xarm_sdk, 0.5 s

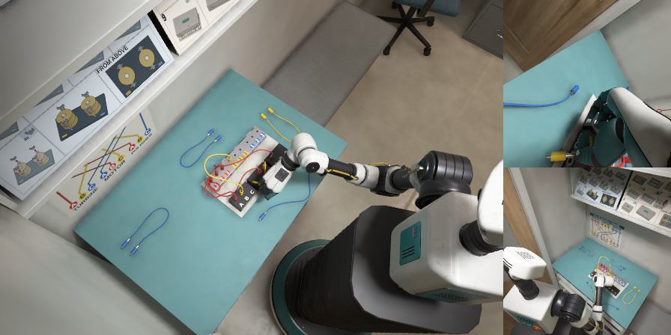R 411 -218 62, 28 -10 -95, 32 95 0, 14, tips 17 26 106, 17 67 107, 6 43 74, -10 40 66, -22 39 59. Base. Camera 442 261 1272, 4 -41 -91, -98 -20 5
arm.set_servo_cartesian([410.7, -218.0, 61.9, -179.7, 17.5, 161.5])
arm.set_gripper_position(123)
arm.move_thumb(17.3, 26.5, 106.1)
arm.move_index(17.4, 67.2, 107.4)
arm.move_middle(6.0, 43.4, 73.9)
arm.move_ring(-10.1, 40.0, 65.8)
arm.move_little(-21.7, 39.4, 59.1)
base.move(0.0, 0.0, 0.0)

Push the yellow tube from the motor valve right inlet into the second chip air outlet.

arm.set_servo_cartesian([394.3, -258.8, 54.2, -187.5, 24.3, 158.2])
arm.set_gripper_position(120)
arm.move_thumb(18.1, 26.0, 106.7)
arm.move_index(17.4, 67.0, 107.4)
arm.move_middle(6.1, 43.4, 73.4)
arm.move_ring(-10.2, 40.1, 65.0)
arm.move_little(-21.4, 39.4, 59.2)
base.move(0.1, 0.1, 0.0)
